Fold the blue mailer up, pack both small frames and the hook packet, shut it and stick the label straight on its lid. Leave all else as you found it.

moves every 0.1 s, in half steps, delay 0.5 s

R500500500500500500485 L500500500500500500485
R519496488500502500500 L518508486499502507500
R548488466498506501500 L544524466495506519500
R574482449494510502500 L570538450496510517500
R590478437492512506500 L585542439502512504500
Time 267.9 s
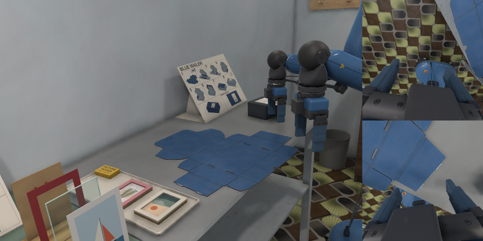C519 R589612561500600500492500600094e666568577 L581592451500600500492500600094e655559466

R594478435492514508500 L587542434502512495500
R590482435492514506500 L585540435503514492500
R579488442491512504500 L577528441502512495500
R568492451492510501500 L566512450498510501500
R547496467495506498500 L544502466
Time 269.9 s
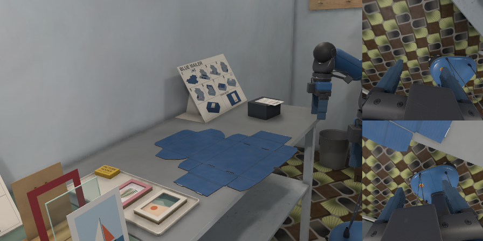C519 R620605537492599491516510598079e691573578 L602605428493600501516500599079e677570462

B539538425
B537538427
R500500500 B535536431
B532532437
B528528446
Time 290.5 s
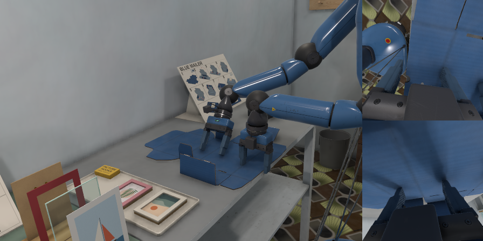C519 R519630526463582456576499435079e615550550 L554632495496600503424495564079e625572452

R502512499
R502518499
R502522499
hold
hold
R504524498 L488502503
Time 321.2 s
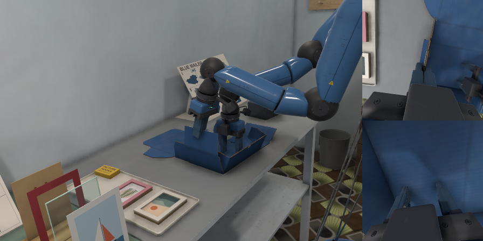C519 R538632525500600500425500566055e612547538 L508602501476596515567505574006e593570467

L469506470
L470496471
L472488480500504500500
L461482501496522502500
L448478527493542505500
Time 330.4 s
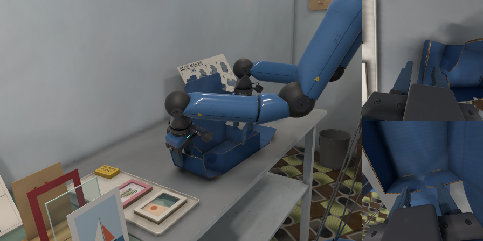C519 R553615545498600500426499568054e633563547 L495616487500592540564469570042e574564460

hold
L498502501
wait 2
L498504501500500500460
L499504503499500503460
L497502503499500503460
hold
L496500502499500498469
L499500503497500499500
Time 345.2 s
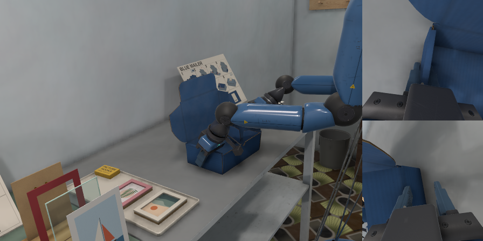C519 R556619556429570493554561558048e676573548 L509629504462586534567500574014e607573461

R533502547495498504500
R536502548
R517500523500504504500
R493498494501506506500
R469498468500504504500
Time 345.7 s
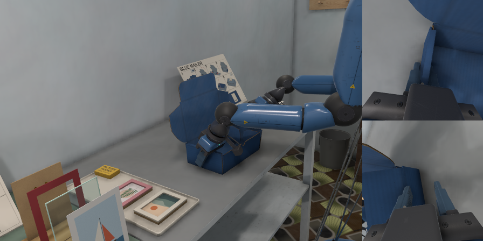C519 R557619558428569492553562558048e676573548 L509629504462586534568500574014e607573461

R455498452498500501500
R452496449501500497500
R453494453509500490500
R457494455518498481500
R461494460526498474500
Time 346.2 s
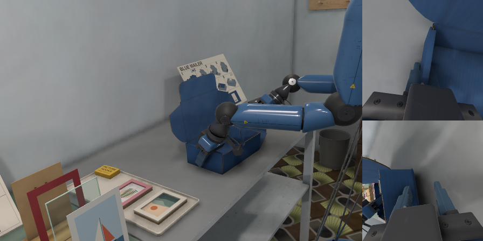C519 R562618564424565492551566556048e682573546 L509629504462586534567500574014e606573461

R463500464538502466500
R466506467550502463500
R471510473551502461500
R479516483544502461500
R487524490532500469500
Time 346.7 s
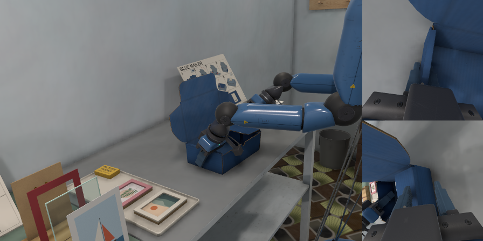C519 R550614551429571498555557561048e673573548 L509629504462586534567500574014e606573461

R491534495521500478500
R495542498512500488500
R495548498504500494500
R495556498
R490540498
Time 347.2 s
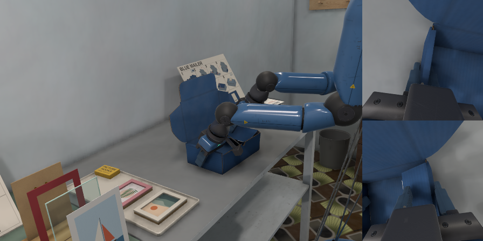C519 R544616544456584531567508573048e649569543 L509629504462586534567500574014e606573461

R491528495
hold
hold
hold
R496514500499500503490
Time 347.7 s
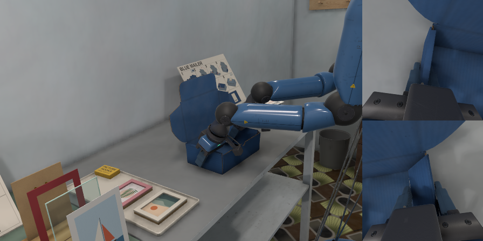C519 R544624544464585539568496573049e642566540 L509629504462586534567501574014e606573461

R502520506499500503490
R507520510498502501490
R507518510497500503490
R508520514499500503490
R506520515501500502490
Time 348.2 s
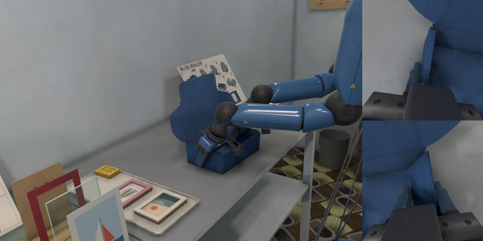C519 R544626544463585538568497574049e642567540 L509629504462586534567501574014e606573461

R505516511503500501490
R501512508503498501490
R501510506503498501490
R498510505503500501490
R497516503503500501491
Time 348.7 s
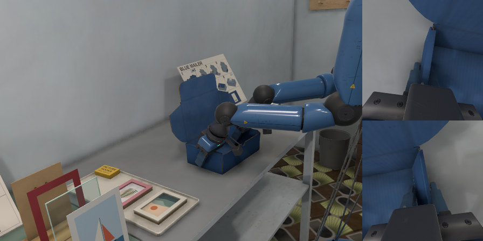C519 R546628545462585536568500573029e645568541 L508629504462586534568500574014e606573461

R496524502503500501492
R496524500503500501493
R496524500502500499493
R496524500502500499494
R494524501500500500494
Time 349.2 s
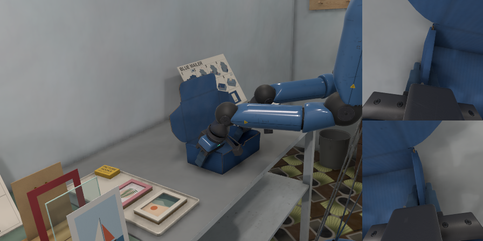C519 R547628547461585536568500573015e646568542 L509629504462586534568501574014e606573461

hold
hold
hold
hold
hold
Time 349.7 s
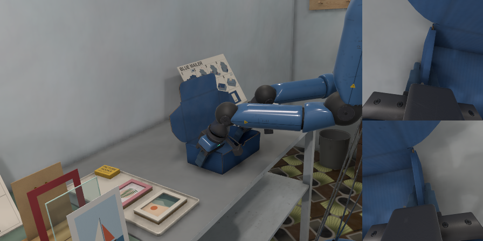C519 R547628547461585536568500574012e646568542 L509629504462586534568501574014e606573461

hold
R493526499500500500507
R493530499
R493534499
R493540499500500500507
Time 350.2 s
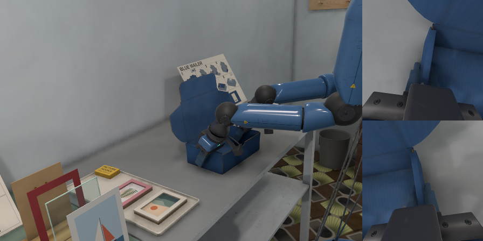C519 R547628547461585536568500574012e646568542 L509629504462586534567501574014e606573461

R494544501
R494544501503500501507
R492544501
R492544501
hold
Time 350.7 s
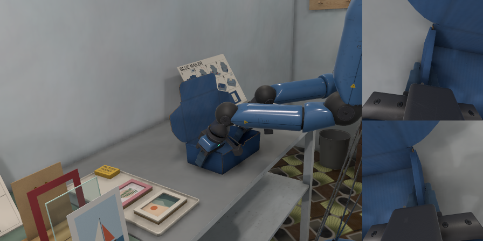C519 R547629547461585535568500573014e646568542 L509629504462586534568501574014e606573461

hold
R493530503
R493520503
R492518501
hold
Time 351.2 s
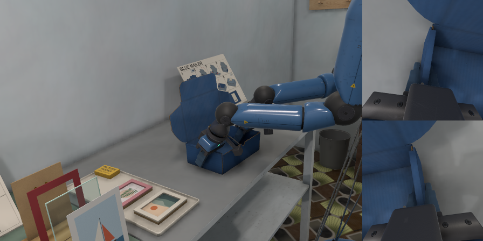C519 R547630546463586534568500573014e645568542 L509629504462586534568501574014e606573461

hold
R490510502508500508520 L496512502503500503520
R490504502 L494506501
R490496502 L494498502
R494490502504500505500 L496488502
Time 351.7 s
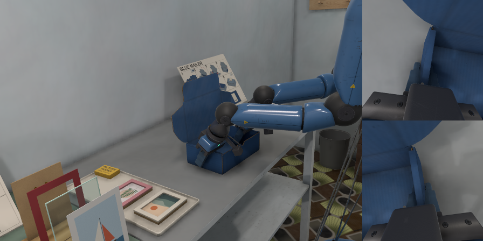C519 R547630546464587534568500573014e645568542 L509629504462586534568501574014e606573461

R504472498501500502500 L503466497500500500500
R512450493497500497500 L512448488496500495500
R523432483492500491500 L523430477492500491500
R536424482487500486500 L532422464487498484500
R556434509487498486500 L540436431484496479500
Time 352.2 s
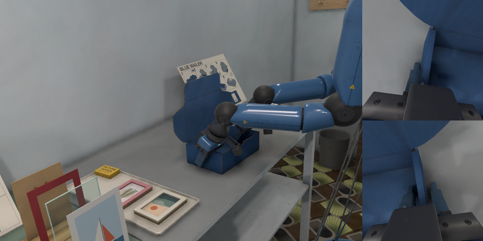C519 R546628546462586535568500574034e646568542 L508629504462586535567500574017e607573461

R575448544490496487500 L543456397483492477500
R587468569493496490500 L544476379483488477500
R588482582495496493500 L543490373484488479500
R587490586496494495500 L541496369485488480500
R588490588498494496500 L541496367486486482500
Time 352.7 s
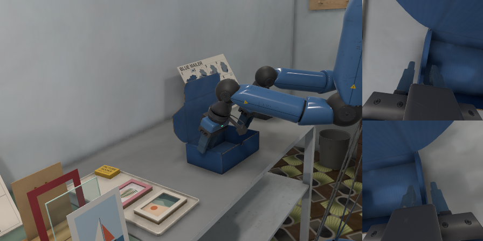C519 R553612544469591528567500574034e648569542 L514612498470591527567500574034e607573461

R588490588498494496500 L540496370484486489500
R586492587498496496500 L539496374482488495500
R586490587498496496500 L535498389484488498500
R588490588498494496500 L528498409485490500500
R586490587498494496500 L516498447
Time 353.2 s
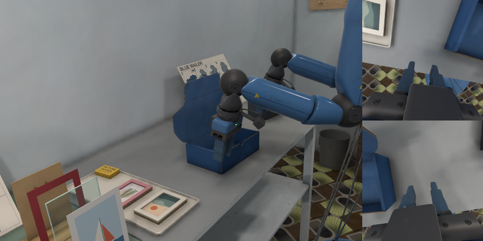C519 R576605564474594521563500577034e666573548 L525606463486598512558499581034e609573459

R582492584500496496500 L505500482495498498500
R572492576500496496500
R558494560499496498500
R534496533 L500502500500500500500
R512498512501500497500
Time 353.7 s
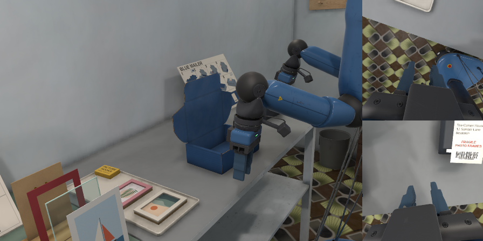C519 R601602587475595517559501581034e682573545 L534605434488599498550508586034e612573458

hold
R500500500
hold
hold
R503500501
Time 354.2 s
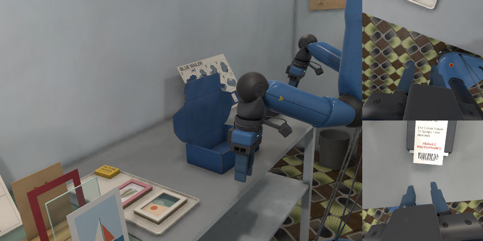C519 R615601602477596515556501583034e683572540 L534605434489599496549509587034e612573458

R505498502 L502498499
hold
hold
hold
R500498500 L500496500
R500486500e502484499 L500484500e503486501
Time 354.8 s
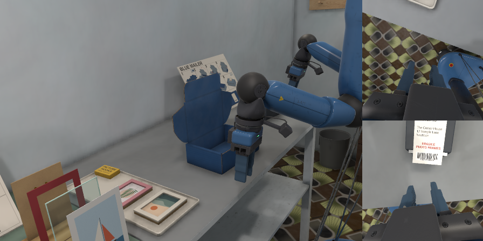C519 R616601602478596516556500583034e682573541 L534605434489599496549509587034e613573458

R500470500e502468499 L500470500e503468501
R500462500e501460497 L500464500e503460501
R502468499e502466499 L502468499e503466501
R500482500e502480499 L502480499e503480501
R500494500
hold
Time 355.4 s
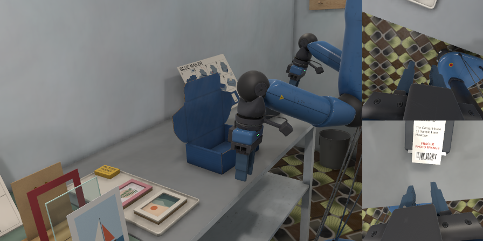C519 R616599602478596516556500583034e682571541 L534604434489599496549509587034e613572458

hold
hold
hold
B502502499
B508506495
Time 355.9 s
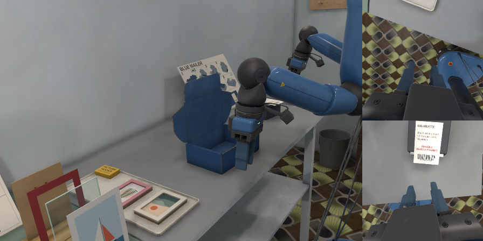C519 R616592602478596516556500583034e682564540 L534597433489599496549509587034e613565458

B517511489
L494504501 B525516484
B530519480
B534522477
B536523476
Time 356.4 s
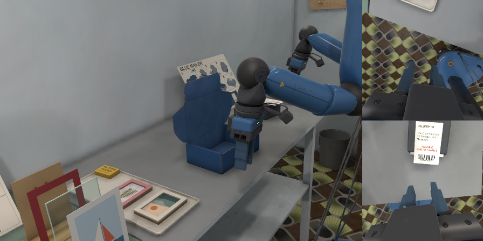C519 R616592602477596516557500582034e682564540 L533597434488599496550509586034e612565458

B536523476
B533521478
B528518481
B521514485
B514509490
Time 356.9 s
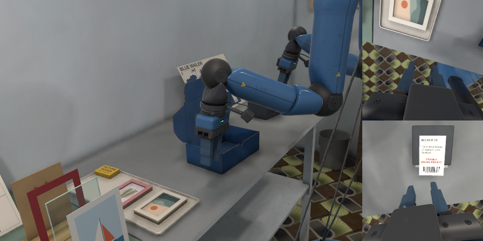C519 R605592606479596517562500578034e669564540 L510597444488599497556509583034e594565462

B506504496
hold
hold
hold
L498500501
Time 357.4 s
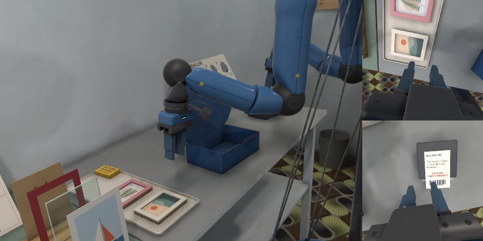C519 R594593611480596519568499573034e652564540 L489598456489599498562509578034e572565468

hold
hold
hold
hold
hold
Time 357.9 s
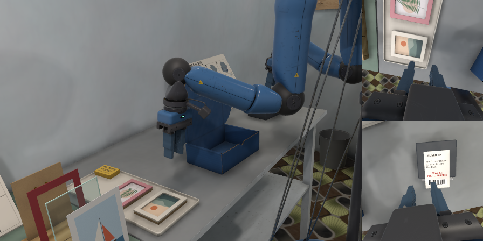C519 R595592611480596519568500573034e651564540 L489597456488599498562509578034e570565469

hold
hold
hold
hold
L499544498501500493500
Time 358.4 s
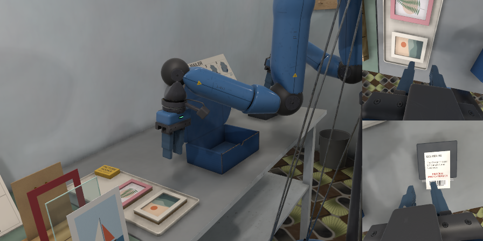C519 R595592611480596519568500573034e651564540 L488597456488599498562509578034e570565469

L498586494503500486500
L496594495503500486500
L494580496502498488500
L497548497501498493500
L500514500501500497500
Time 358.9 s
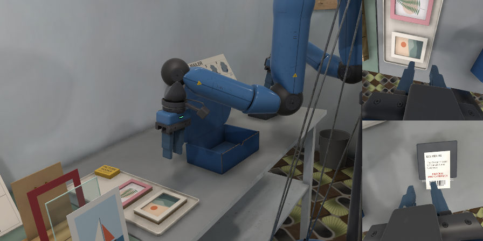C519 R595592611480596519568500573034e651564540 L488598456489599498562508578034e570565469

hold
hold
hold
hold
hold
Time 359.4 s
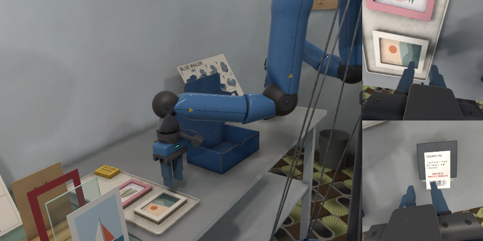C519 R594592611480596519568500573034e651564540 L487618455500600500562500579034e566565468

L497498499
hold
hold
hold
L496528502
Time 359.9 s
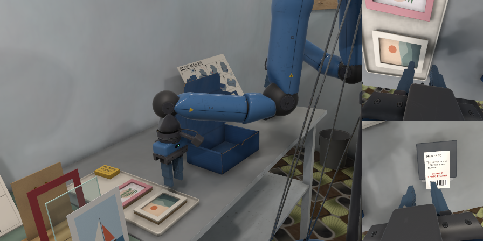C519 R595592611480596519568500573034e651564540 L487618455500600500562500579034e566565468

L494554502
L496554502
L498540501
L500522500
hold
hold
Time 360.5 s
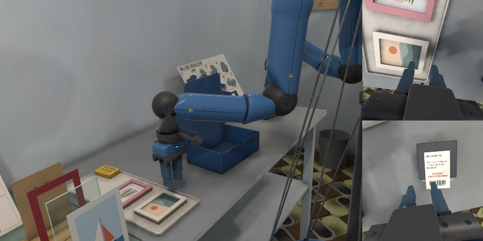C519 R595592611480596519568500573034e651564540 L487620455500600500562500579034e565565468

hold
hold
L500500500500500500466
hold
hold
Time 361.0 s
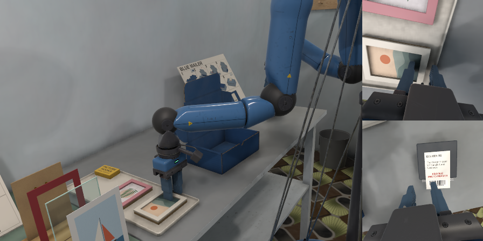C519 R595592611480596519568500573034e651564540 L486629456500600500562500579034e565565468

hold
hold
hold
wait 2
L500454500
L500410504
